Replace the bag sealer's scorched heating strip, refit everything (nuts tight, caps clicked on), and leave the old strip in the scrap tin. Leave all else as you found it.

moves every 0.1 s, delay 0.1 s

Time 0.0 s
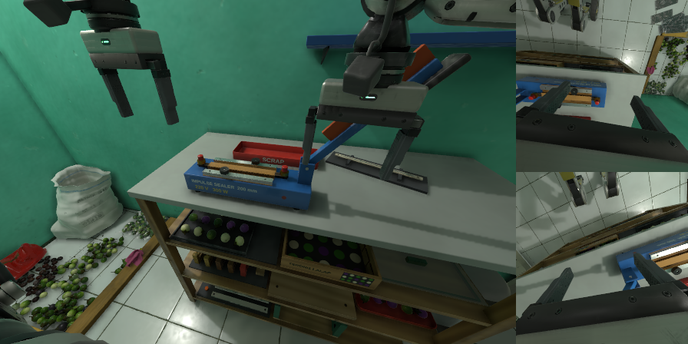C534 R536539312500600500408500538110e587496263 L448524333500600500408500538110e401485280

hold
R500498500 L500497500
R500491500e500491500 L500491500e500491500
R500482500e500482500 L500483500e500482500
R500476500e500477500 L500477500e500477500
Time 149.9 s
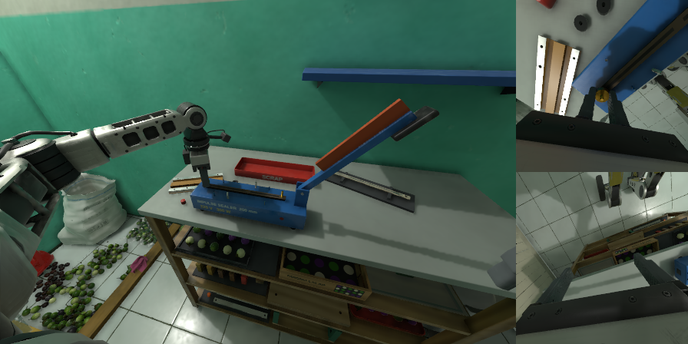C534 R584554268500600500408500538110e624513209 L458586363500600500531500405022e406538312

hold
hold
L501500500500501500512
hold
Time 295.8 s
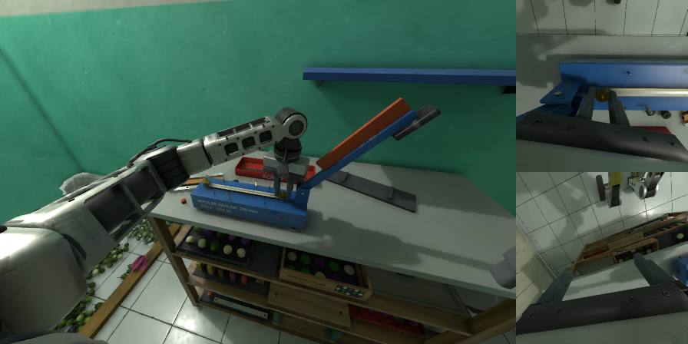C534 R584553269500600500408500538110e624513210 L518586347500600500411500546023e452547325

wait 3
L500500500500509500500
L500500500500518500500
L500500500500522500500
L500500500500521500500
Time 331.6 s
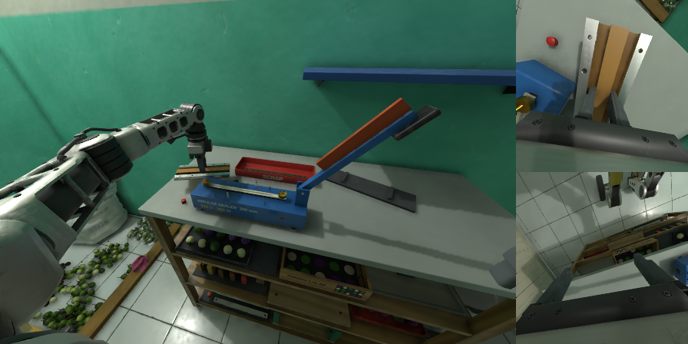C534 R584553269500600500408500538110e624513210 L450590390499600500491500600023e424540322

L543473490500509500500e512487503
L541477478500509500500
L537483468500508500500
L533488461500508500500
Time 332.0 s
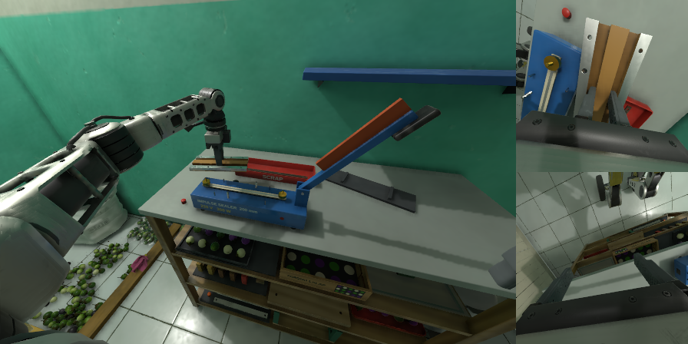C534 R584553269500600500408500538110e624513210 L468580384499600500504500600023e430535324

L531491457499509499500
L529491456499509499500
L529491456499508500500e495499498
L526495461499507500500e500499500
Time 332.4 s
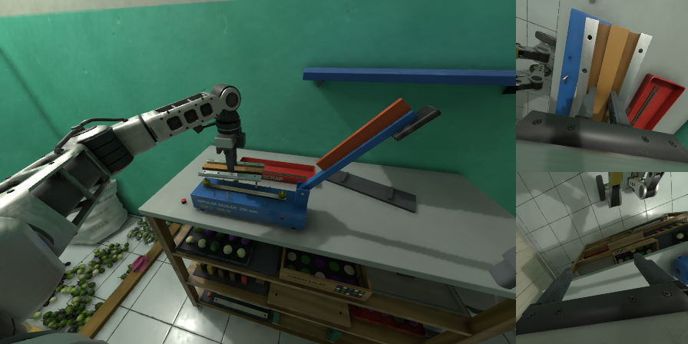C534 R584553269500600500408500538110e624513210 L481576366500600500517500599023e426536322

L520502469499506500500e500500500
L512510480500505500500e500504500
L505515491
L501514498
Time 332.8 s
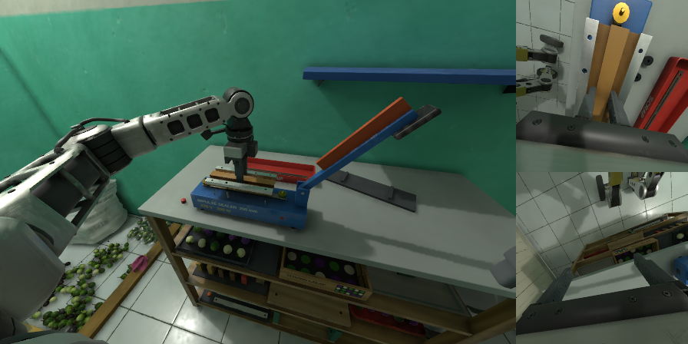C534 R584553269500600500408500538110e624513210 L488577355499600501525500597023e426536322

L500507500
hold
hold
L500503501499500499500
L499508501
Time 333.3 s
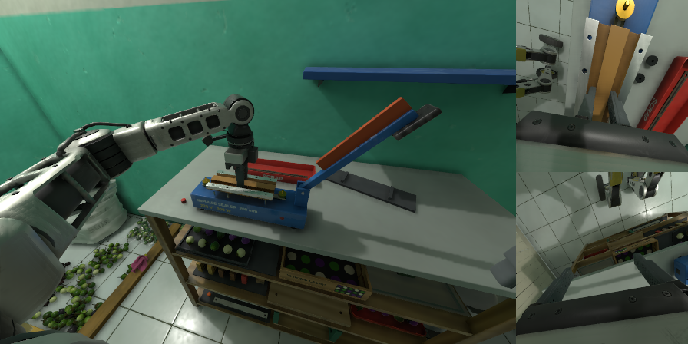C534 R584553269500600500408500538110e624513210 L488580355499600500525500597023e425538322

L499513501
L500514500
L500512500
L500508500
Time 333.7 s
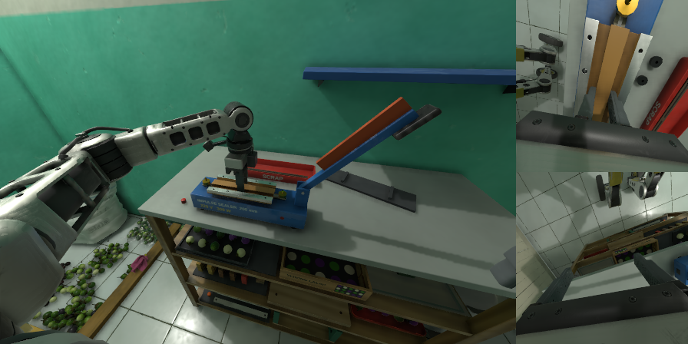C534 R584553269500600500408500538110e624513210 L488585355500600499525500597023e425540322

L500504500
hold
hold
L500500500500500500510
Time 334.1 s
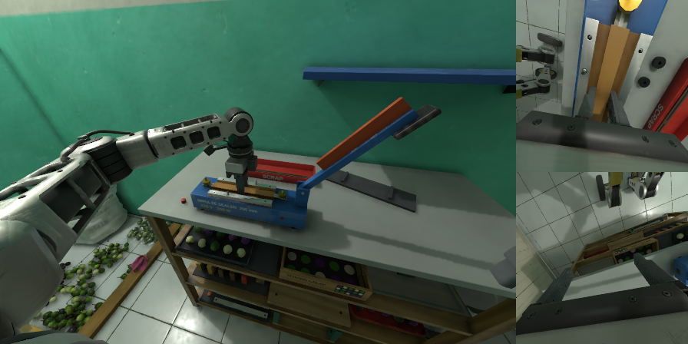C534 R584553269500600500408500538110e624513210 L488587355500600500525500597023e425541322

L500500500500500500505
hold
hold
L500495500
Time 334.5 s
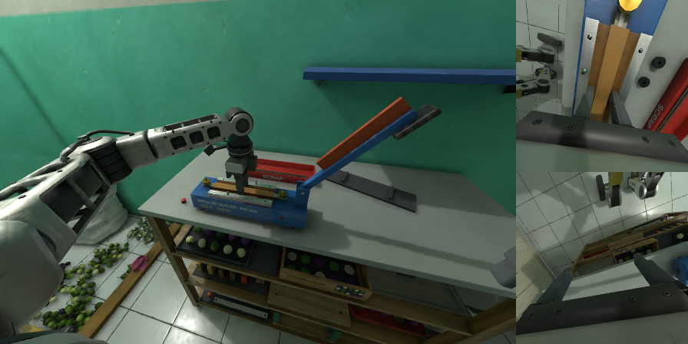C534 R584553269500600500408500538110e624513210 L488587355500600500525500597028e425541322

L500486500
L499480504500496500500
L496481512500488500500
L492487525500479500509
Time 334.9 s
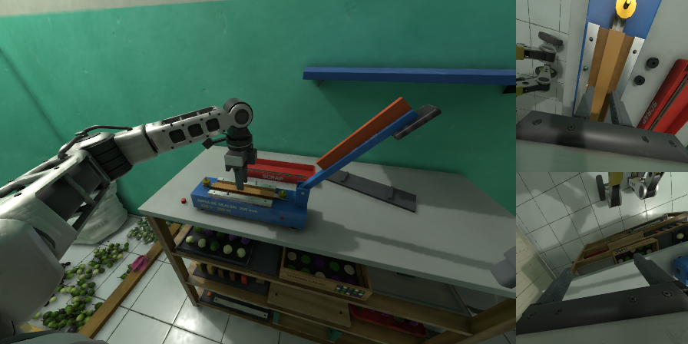C534 R584553269500600500408500538110e623513210 L488581356500600500520500598028e425539322

L487496539500470500500
L484504548500465500500
L484512549500463500500
L486522544500463500500e523503505
